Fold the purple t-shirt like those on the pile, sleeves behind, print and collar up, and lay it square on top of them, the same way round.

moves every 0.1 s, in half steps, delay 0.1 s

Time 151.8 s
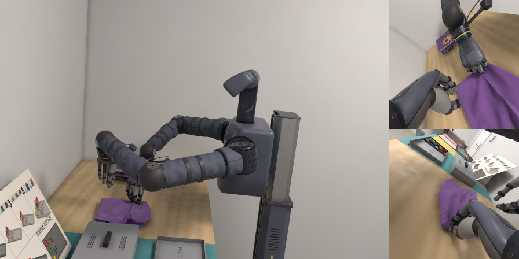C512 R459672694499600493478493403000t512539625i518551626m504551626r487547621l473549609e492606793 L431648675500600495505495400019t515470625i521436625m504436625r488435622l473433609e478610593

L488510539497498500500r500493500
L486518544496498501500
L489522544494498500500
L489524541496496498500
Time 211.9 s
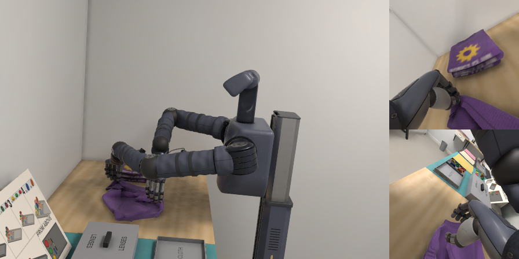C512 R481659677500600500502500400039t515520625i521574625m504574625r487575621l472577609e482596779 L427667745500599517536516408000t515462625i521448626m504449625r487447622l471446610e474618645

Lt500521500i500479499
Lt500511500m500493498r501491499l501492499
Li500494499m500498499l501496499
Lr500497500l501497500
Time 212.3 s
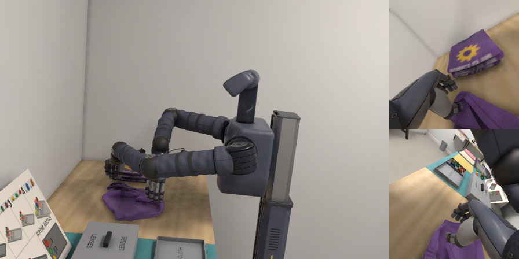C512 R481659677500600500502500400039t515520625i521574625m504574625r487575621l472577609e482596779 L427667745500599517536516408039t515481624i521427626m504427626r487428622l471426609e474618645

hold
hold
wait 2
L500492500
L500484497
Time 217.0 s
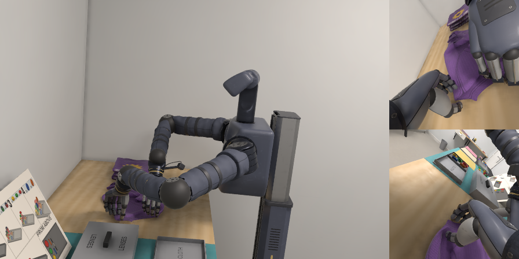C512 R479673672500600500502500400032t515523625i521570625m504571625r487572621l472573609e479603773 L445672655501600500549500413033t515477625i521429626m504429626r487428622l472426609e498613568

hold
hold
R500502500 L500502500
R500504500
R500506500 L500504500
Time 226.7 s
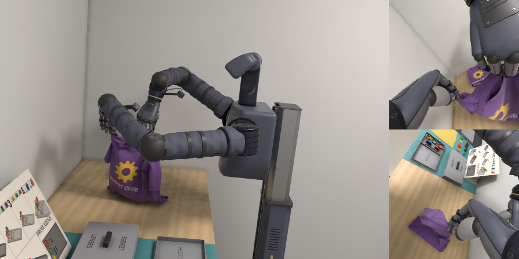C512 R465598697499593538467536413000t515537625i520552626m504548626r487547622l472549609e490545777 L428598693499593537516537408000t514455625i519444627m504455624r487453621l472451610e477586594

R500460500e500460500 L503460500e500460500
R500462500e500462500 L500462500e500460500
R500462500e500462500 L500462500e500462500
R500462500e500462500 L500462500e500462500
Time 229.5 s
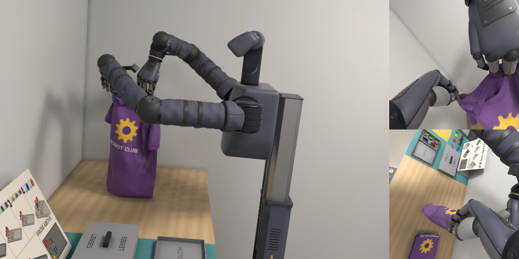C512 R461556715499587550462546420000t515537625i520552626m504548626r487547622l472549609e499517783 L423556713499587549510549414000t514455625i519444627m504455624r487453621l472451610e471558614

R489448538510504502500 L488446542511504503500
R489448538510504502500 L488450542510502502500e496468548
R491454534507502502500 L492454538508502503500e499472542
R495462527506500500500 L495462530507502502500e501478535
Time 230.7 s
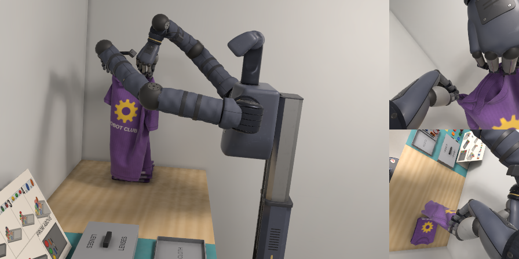C512 R458541726499582557460552425000t515537625i520552626m504548626r487547622l472549609e502513783 L420541726499582558507557418000t514455625i519444627m504455624r487453621l472451610e470550629

hold
hold
hold
hold
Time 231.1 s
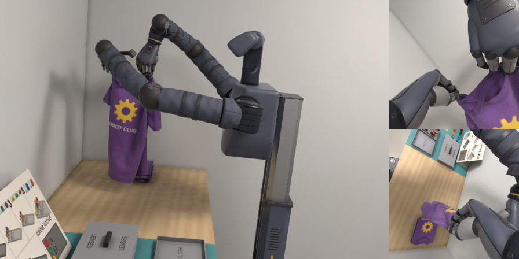C512 R457542727499582557460552425000t515537625i520552626m504548626r487547622l472549609e502513783 L420542726499582558507557418000t514455625i519444627m504455624r487453621l472451610e470550629

hold
hold
hold
hold
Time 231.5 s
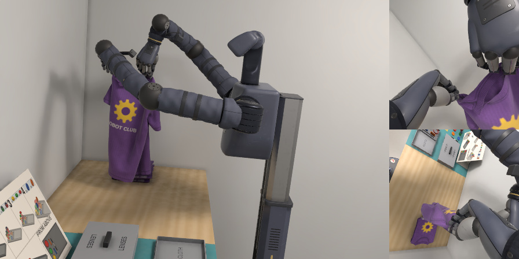C512 R458542727499582557460552425000t515537625i520552626m504548626r487547622l472549609e502513783 L420542726499582558507557418000t514455625i519444627m504455624r487453621l472451610e470550629

hold
hold
hold
hold
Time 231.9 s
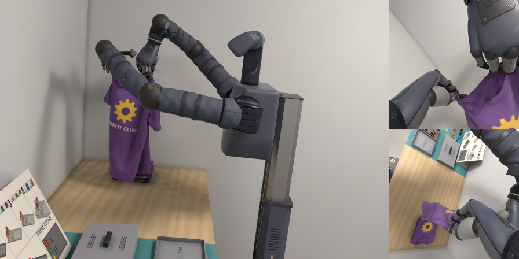C512 R458542727499582557460552425000t515537625i520552626m504548626r487547622l472549609e502513783 L420542726499582558507557418000t514455625i519444627m504455624r487453621l472451610e470550629

hold
hold
hold
hold
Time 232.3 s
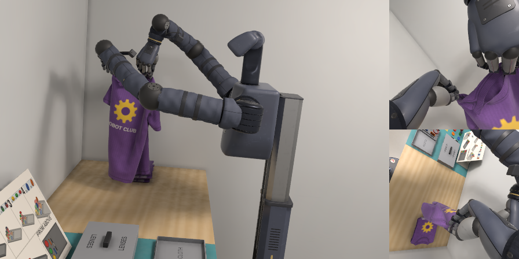C512 R457542727499582557460552425000t515537625i520552626m504548626r487547622l472549609e502513783 L420542726499582558507557418000t514455625i519444627m504455624r487453621l472451610e470550629

hold
hold
hold
hold
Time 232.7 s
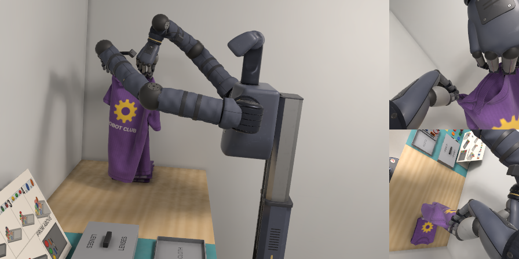C512 R458542727499582557460552425000t515537625i520552626m504548626r487547622l472549609e502513783 L420542726499582558507557418000t514455625i519444627m504455624r487453621l472451610e470550629

hold
hold
hold
hold
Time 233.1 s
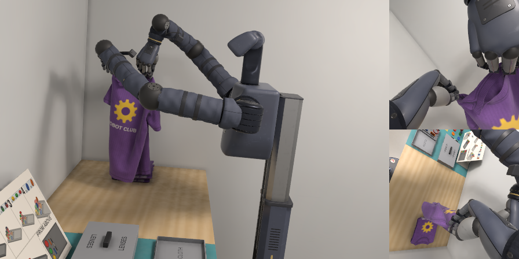C512 R458542727499582557460552425000t515537625i520552626m504548626r487547622l472549609e502513783 L420542726499582558507557418000t514455625i519444627m504455624r487453621l472451610e470550629

hold
hold
hold
hold
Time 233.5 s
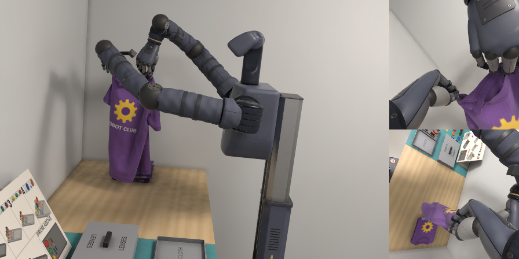C512 R458542727499582557460552425000t515537625i520552626m504548626r487547622l472549609e502513783 L420542726499582558507557418000t514455625i519444627m504455624r487453621l472451610e470550629

hold
hold
hold
hold
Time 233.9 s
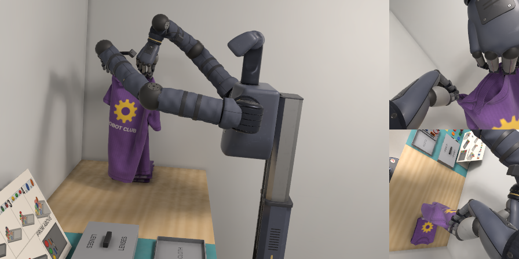C512 R458542727499582557460552425000t515537625i520552626m504548626r487547622l472549609e502513783 L420542726499582558507557418000t514455625i519444627m504455624r487453621l472451610e470550629

hold
hold
hold
hold
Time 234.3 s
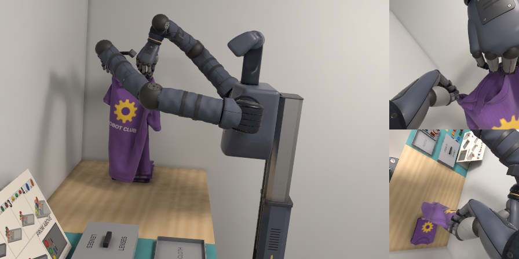C512 R458542727499582557460552425000t515537625i520552626m504548626r487547622l472549609e502513783 L420542726499582558507557418000t514455625i519444627m504455624r487453621l472451610e470550629

hold
hold
hold
hold
hold
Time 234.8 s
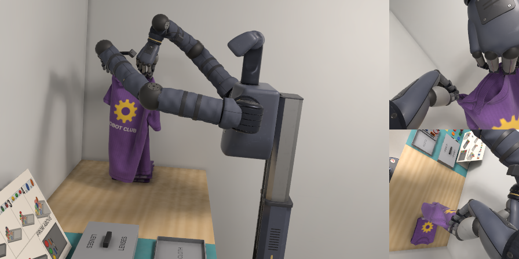C512 R458542727499582557460552425000t515537625i520552626m504548626r487547622l472549609e502513783 L420542726499582558507557418000t514455625i519444627m504455624r487453621l472451610e470550629

hold
hold
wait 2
R501500501 L500502503
R501502504503502500500 L497504506501500501500
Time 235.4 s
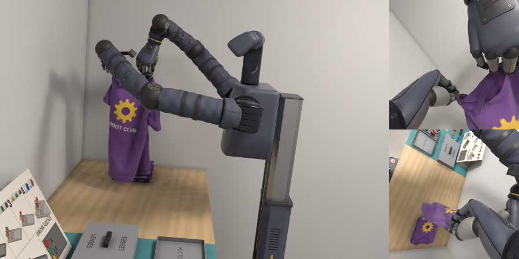C512 R458542727499582557460552425000t515537625i520552626m504548626r487547622l472549609e502513783 L420542726499582558507557418000t514455625i519444627m504455624r487453621l472451610e470550629

R501504513 L495506513503500500500
R501504518504500502500 L493508518504500499500
R499506525507500502500 L490512524506500500500
R501506530507500502500 L488516528507500502500
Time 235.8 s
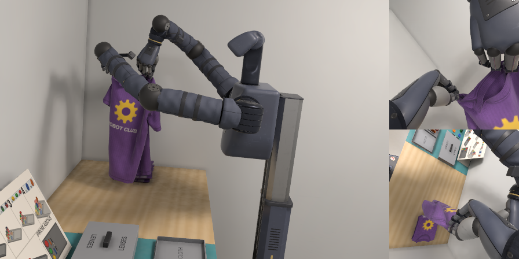C512 R458543731499580560459554427000t515537625i520552626m504548626r487547622l472549609e503514785 L418543730499580560507560420000t514455625i519444627m504455624r487453621l472451610e470552633

R502508528506500500500e512500513 L489518529507500502500
R501508530507500499500 L489516529506500500500e504506527
R502506528508500500500 L488514528506500500500e504496527
R502506528507500502500 L487514529507498502500e502494526
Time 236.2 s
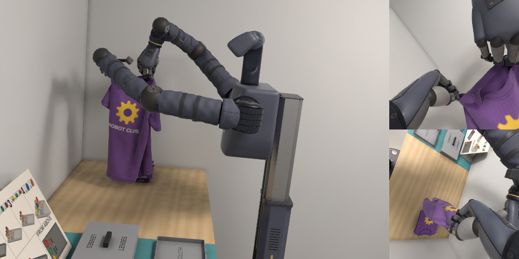C512 R458544737499577564459558430000t515537625i520552626m504548626r487547622l472549609e505514788 L416547736499577564506564423000t514455625i519444627m504455624r487453621l472451610e470553639

R501506530507500502500 L487516529508498500500e502496528
R501508530508500500500 L488518531508500500500e505500534
R501508530508500500500 L487516529507500502500e506500541
R502506528506500500500 L488516528506500500500e510494540
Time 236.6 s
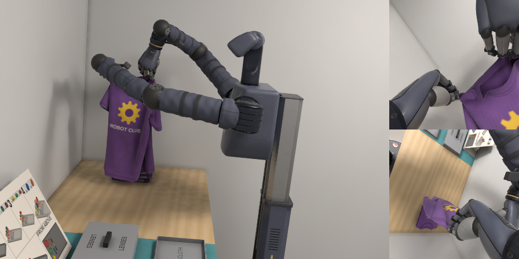C512 R458546743499574568459561433000t515537625i520552626m504548626r487547622l472549609e507515790 L413550742499574568506568427000t514455625i519444627m504455624r487453621l472451610e471553644

R502506526506500500500 L490514524506500500500
R501504521506500500500 L491510520
R501504513 L494508514503500500500
R501502507503500500500 L497504508
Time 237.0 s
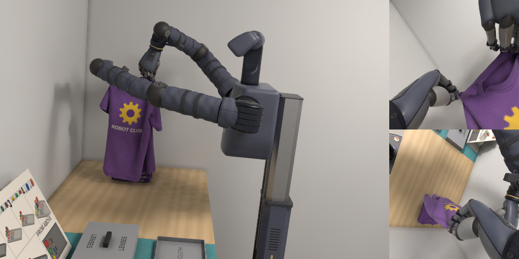C512 R458547748499571570459564435000t515537625i520552626m504548626r487547622l472549609e509517793 L411553747499572570506570429000t514455625i519444627m504455624r487453621l472451610e474552653

hold
hold
hold
hold
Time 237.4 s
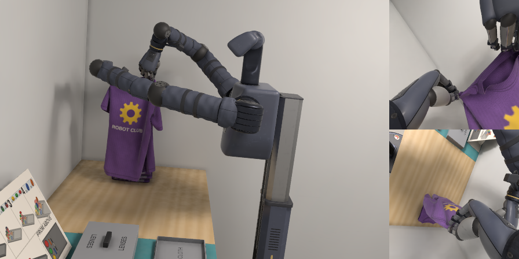C512 R458547749499570571459564436000t515537625i520552626m504548626r487547622l472549609e509517793 L411553748499571570506570429000t514455625i519444627m504455624r487453621l472451610e475551656

hold
hold
R501498499
hold
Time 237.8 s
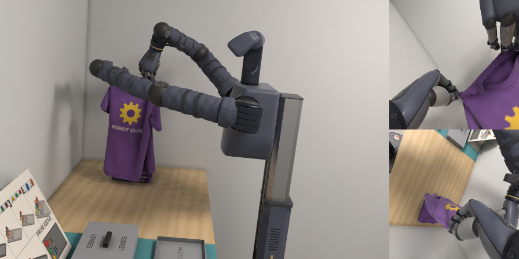C512 R458547749499570571459564436000t515537625i520552626m504548626r487547622l472549609e509517793 L411553748499571570506570429000t514455625i519444627m504455624r487453621l472451610e475551656

hold
hold
hold
hold
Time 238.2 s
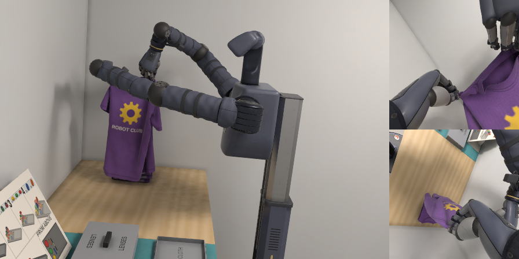C512 R458547749499570571459564436000t515537625i520552626m504548626r487547622l472549609e509517793 L411553748499571570506570429000t514455625i519444627m504455624r487453621l472451610e475551656

hold
hold
hold
hold
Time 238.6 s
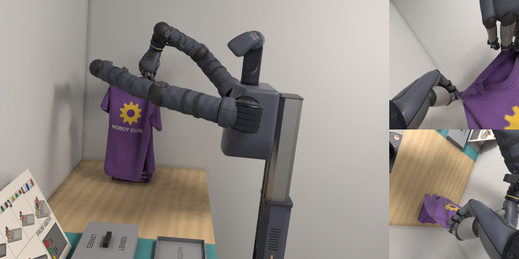C512 R458547749499570571459564436000t515537625i520552626m504548626r487547622l472549609e509517793 L411553748499571570506570429000t514455625i519444627m504455624r487453621l472451610e475551656

hold
hold
hold
hold
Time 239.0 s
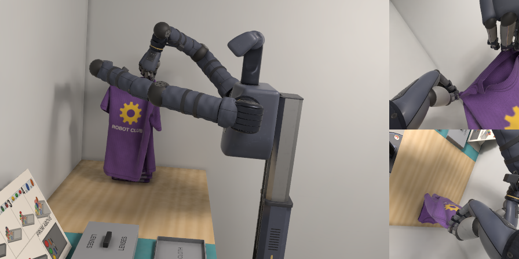C512 R458547749499570571459564436000t515537625i520552626m504548626r487547622l472549609e509517793 L411553748499571570506570429000t514455625i519444627m504455624r487453621l472451610e475551656

hold
hold
hold
hold
hold
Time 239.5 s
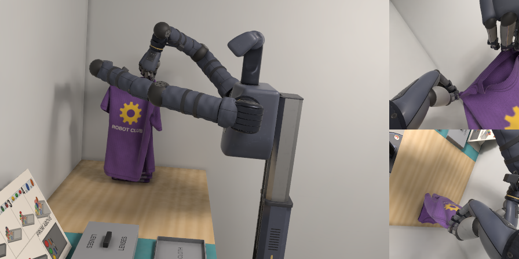C512 R458547749499570571459564436000t515537625i520552626m504548626r487547622l472549609e509517793 L411553748499571570506570429000t514455625i519444627m504455624r487453621l472451610e475551656

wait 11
R500504497 L500502497
R502508493 L500508494
R500516486497500500500 L502518487
R499524482 L503524480
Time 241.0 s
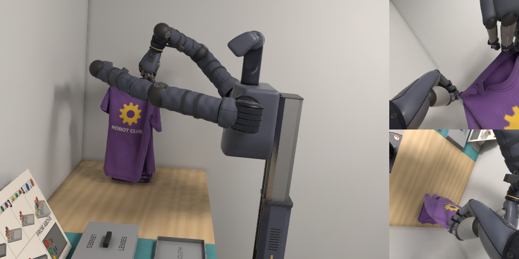C512 R458548748498571571459564435000t515537625i520552626m504548626r487547622l472549609e508517793 L411554747499571570506570429000t514455625i519444627m504455624r487453621l472451610e474552655

R498532474496500498500 L501532472497500500500
R498540466496500498500 L502540468496500498500
R498550460494500500500 L504550460494500500500e487528437
R500558456494500500500 L504558455494500500500e490524435
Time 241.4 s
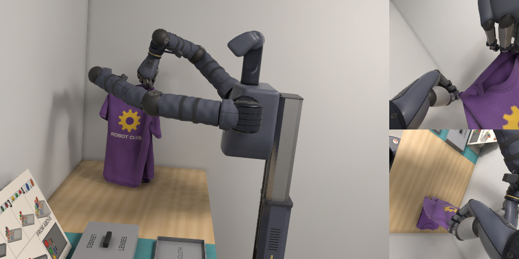C512 R458556742499573569459562433000t515538625i520552626m504548626r487547622l472549609e506519792 L411562741499573569507569428000t514455625i519444627m504455624r487453621l472451610e471559645

R500562450493500501500 L503562451494500500500
R500566445492500500500e472512480 L503566448494500500500
R498568443492500500500 L500566445494500500500
R498568443493500501500 L500564445493500498500
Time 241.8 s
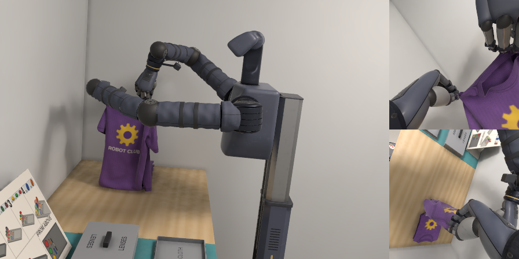C512 R457570731499576565459559430000t515538625i520552626m504548626r487547622l472549609e500522789 L411576730498576565507565425000t514455625i519444627m504455624r487453621l472451610e470565631

R500568442494500500500 L498564446493502498500
R500566442493500498500 L500564448493502498500
R500566442492500500500 L500562448494500500500
R501566443493500501500e470520465 L498562446493500501500e509522461
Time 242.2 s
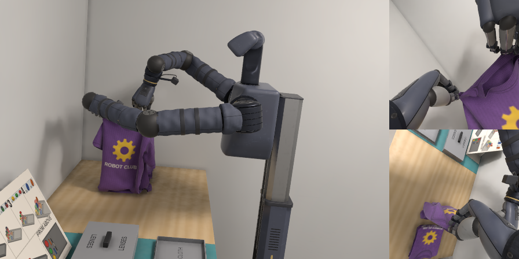C512 R457586717500580560459555427000t515538625i520552626m504548626r487547622l472549609e490528780 L411592717499579561507561421000t514455625i519444627m504455624r487453621l472451610e471574619

R500564442493500501500e471518461 L498562443492500500500e508518465
R500562442492500500500 L498560443492500500500e509520466
R500564442492500500500 L498562443492500500500e511524471
R499562441490500501500 L500560445492500500500e511520471
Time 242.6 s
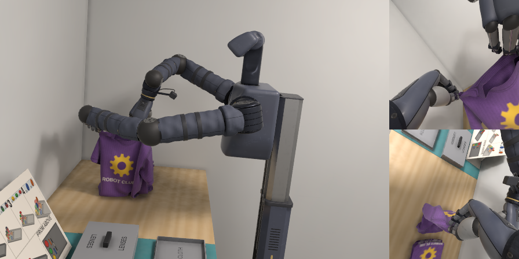C512 R457599705500582557459552425000t515538625i520552626m504548626r487547622l472549609e485531774 L411604707498582557507557418000t514455625i519444627m504455624r487453621l472451610e473578613

R500562439490500501500 L500560442492500500500e509518472
R500562439490500501500 L500558442492502500500
R500560439489500500500 L500558442490500498500
R501560438489500500500 L500558442489500500500
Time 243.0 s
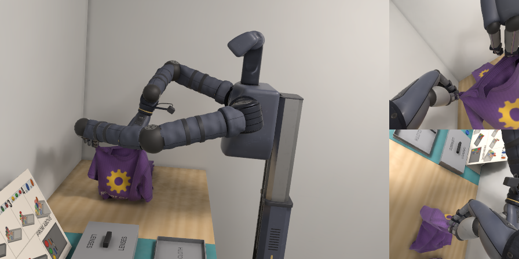C512 R456612692499586551459546422000t515538625i520552626m504548626r487547622l472549609e479538764 L410617694499585552507552415000t514455625i519444627m504455624r487453621l472451610e475582607

R500556439490500501500 L500556445489500500500
R500552445490498501500 L498550446492500500500
R501546452492498500500 L500542453492500500500
R500538459492500500500e492524469 L501536460492500500500e505500487
